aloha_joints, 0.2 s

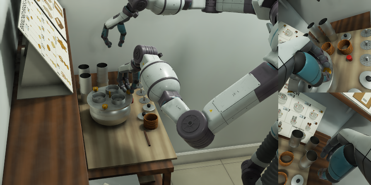R joints 77 53 -59 95 55 -69 34, 800 -324 276, -1 0 -100, 100 6 -1, 32, tips 21 31 153, 34 84 155, 9 84 154. L joints 64 23 -60 101 38 -74 27, 693 -79 159, 1 2 -100, -82 57 1, 12, tips 23 -42 153, 35 -75 155, 9 -74 155. Torso joints 540. Base. Camera 451 1608 1174, 10 -85 -52, -99 -12 1
[1.109, 0.398, -1.040, 1.760, 0.657, -1.294, 0.478, 0.10, 0.023, -0.042, 0.153, 0.035, -0.075, 0.155, 0.009, -0.074, 0.155, 1.338, 0.933, -1.026, 1.651, 0.963, -1.209, 0.596, 0.27, 0.021, 0.031, 0.153, 0.034, 0.084, 0.155, 0.009, 0.084, 0.154, 0.540, 0.000, 0.000, 0.000]

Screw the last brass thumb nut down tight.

[1.161, 0.432, -1.055, 1.663, 1.011, -1.157, -0.018, 0.09, 0.023, -0.042, 0.153, 0.034, -0.073, 0.155, 0.009, -0.073, 0.155, 1.341, 0.933, -1.025, 1.651, 0.963, -1.212, 0.595, 0.27, 0.021, 0.031, 0.153, 0.034, 0.084, 0.155, 0.009, 0.084, 0.154, 0.539, 0.000, 0.000, 0.000]
